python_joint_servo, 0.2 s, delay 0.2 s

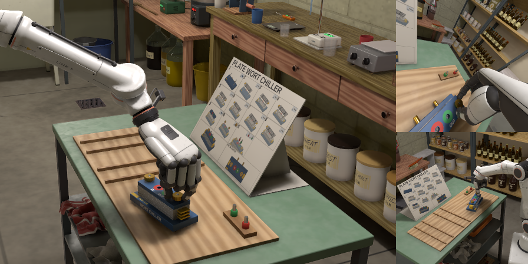R joints 36 15 104 -51 45 55, 515 -424 97, -1 1 -100, 22 -98 -1, 8, tips 14 46 177, 29 86 179, 9 63 99, -14 58 89, -31 58 80. Torso joints 459. Base. Camera -363 -1322 806, 66 63 -40, 70 -72 3
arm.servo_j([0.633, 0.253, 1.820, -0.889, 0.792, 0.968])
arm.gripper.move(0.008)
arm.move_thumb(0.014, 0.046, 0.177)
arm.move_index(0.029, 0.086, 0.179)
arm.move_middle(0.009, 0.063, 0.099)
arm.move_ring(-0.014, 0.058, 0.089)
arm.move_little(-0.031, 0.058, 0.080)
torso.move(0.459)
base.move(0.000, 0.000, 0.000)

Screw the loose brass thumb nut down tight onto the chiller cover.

arm.servo_j([0.633, 0.254, 1.818, -0.889, 0.794, 0.967])
arm.gripper.move(0.003)
arm.move_thumb(0.021, 0.043, 0.176)
arm.move_index(0.021, 0.089, 0.178)
arm.move_ring(-0.014, 0.058, 0.088)
arm.move_little(-0.030, 0.058, 0.080)
